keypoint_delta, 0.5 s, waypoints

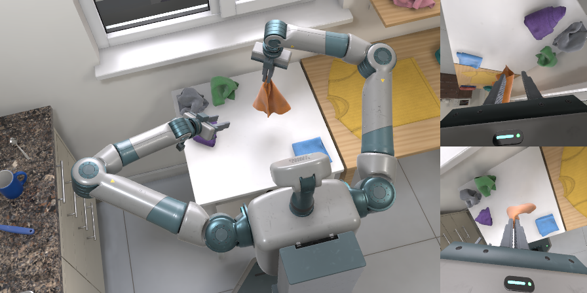R 57 1415 1154, -10 99 11, 94 13 -32, 5. L -121 1528 1049, 50 66 56, -77 5 63, 45. Base. Camera 2536, -7 85 52, 100 8 0

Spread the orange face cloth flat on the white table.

R481490510497502477490500463 L495519513537450519528455508 B500500500
